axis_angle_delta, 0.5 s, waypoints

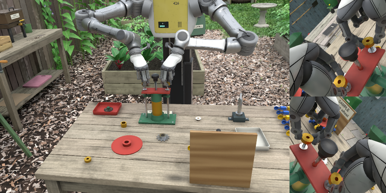R 605 -58 226, 3 2 -100, 85 53 4, 21, tips 15 31 134, 26 67 135, 7 69 135, -11 47 60. L 593 62 226, 1 -4 -100, -93 36 -3, 20, tips 16 -32 134, 25 -69 135, 6 -68 135, -11 -46 60. Base. Camera 1781 307 754, -86 -27 -44, -26 96 -7

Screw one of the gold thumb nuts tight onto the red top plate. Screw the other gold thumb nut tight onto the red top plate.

right position: -0.1 -0.1 -0.5; rotation: -0.78 0.62 -0.01 1.1; gripper: 0.6; thumb: 0.2 1.9 -0.6; index: -0.3 -1.0 -0.4; middle: 0.0 -1.0 -0.4; ring: 0.0 0.0 0.0
left position: 0.0 -0.1 -0.5; rotation: -0.11 0.99 0.12 0.2; gripper: 0.7; thumb: -0.1 -2.0 -0.6; index: -0.1 1.0 -0.3; middle: -0.1 1.0 -0.3; ring: 0.0 0.1 0.1
base: 0.0 0.0 0.0
